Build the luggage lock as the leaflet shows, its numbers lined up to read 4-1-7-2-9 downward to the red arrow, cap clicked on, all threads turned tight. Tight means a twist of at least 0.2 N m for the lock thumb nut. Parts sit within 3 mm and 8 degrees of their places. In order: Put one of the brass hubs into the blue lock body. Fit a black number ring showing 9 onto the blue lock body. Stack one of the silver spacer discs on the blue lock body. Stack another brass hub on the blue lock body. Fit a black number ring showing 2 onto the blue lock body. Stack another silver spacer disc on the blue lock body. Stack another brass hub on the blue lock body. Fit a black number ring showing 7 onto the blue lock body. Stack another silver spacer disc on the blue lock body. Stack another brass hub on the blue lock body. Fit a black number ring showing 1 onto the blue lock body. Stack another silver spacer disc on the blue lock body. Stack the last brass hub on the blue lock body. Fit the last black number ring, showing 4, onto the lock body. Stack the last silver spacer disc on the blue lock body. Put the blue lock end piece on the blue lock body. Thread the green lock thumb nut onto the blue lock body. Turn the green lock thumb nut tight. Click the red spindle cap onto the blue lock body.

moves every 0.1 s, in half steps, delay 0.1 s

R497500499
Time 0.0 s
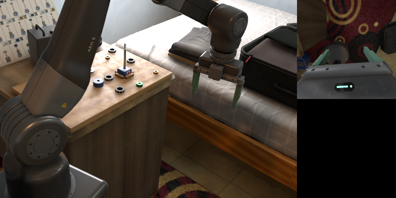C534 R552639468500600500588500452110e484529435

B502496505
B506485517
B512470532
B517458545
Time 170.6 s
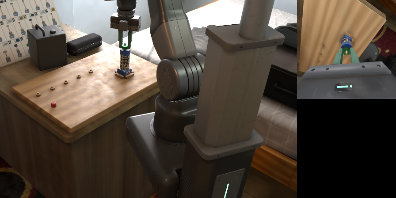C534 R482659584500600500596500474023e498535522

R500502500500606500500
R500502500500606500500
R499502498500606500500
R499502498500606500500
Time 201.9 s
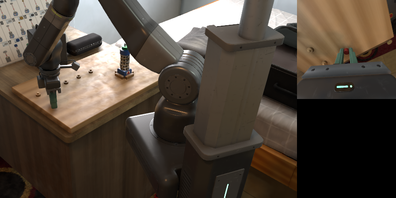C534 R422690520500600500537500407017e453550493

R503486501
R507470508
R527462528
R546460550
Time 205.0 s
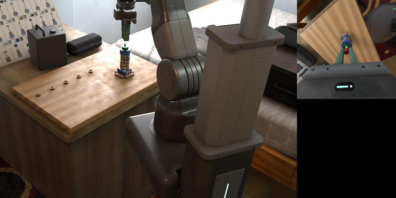C534 R482650584500600500537500407017e501531518

hold
R500512500
R500524500
R501528497
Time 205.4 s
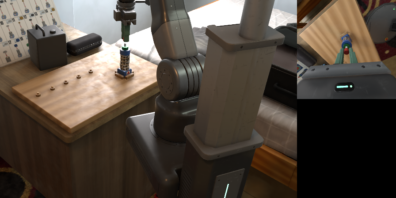C534 R482651584500600500537500407017e500532518

R501522497
R499520498
R499520498
hold
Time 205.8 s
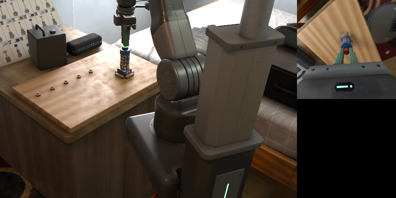C534 R482655584500600500537500407017e499533520

hold
R500510500
R500506500
R500502500
R500498500
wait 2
R499498498501500502540
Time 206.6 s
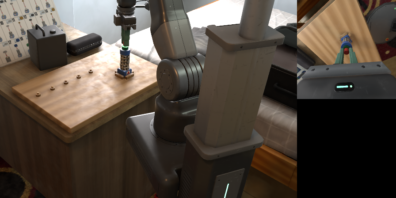C534 R482655584500600500537499407017e499534520

R499498498501500502540
R499498498500500500540
R499498498500500500540
R501500497500500500533
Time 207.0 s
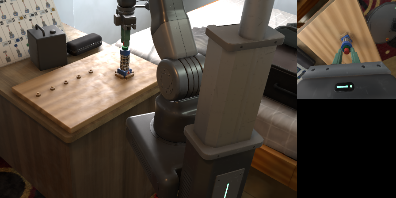C534 R482655585500600500537500407037e499533520

hold
hold
hold
R499488498
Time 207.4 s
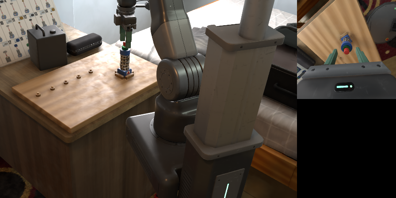C534 R482655584500600500537500407060e499533520

R499464498
R494444496
R486438493
R465452484
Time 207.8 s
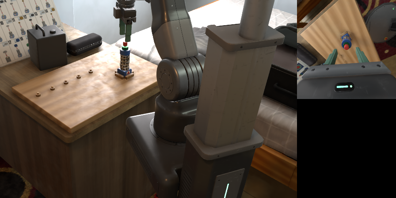C534 R482646584500600500537500407060e501531517

R437476472
R427494469
R440500475
R465502484
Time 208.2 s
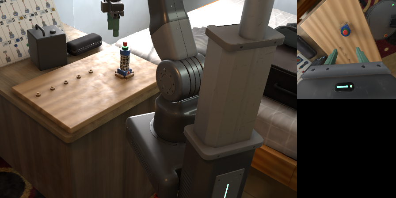C534 R469641579500600500537500407060e498529511

hold
hold
hold
R499502498
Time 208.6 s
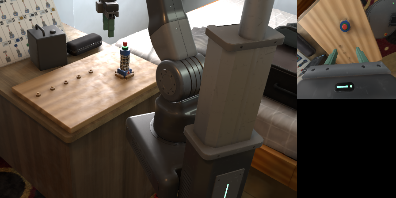C534 R466641578500600500537500407060e496529510

hold
hold
hold
hold
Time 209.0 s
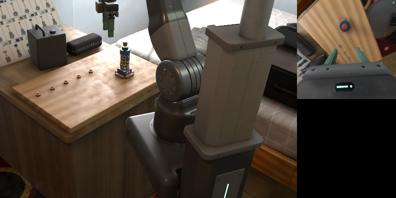C534 R466641578500600500537500407060e496529510

hold
hold
hold
hold
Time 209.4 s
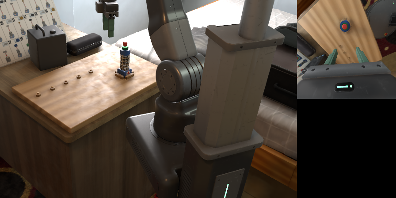C534 R466641578500600500537500407060e496529510

done
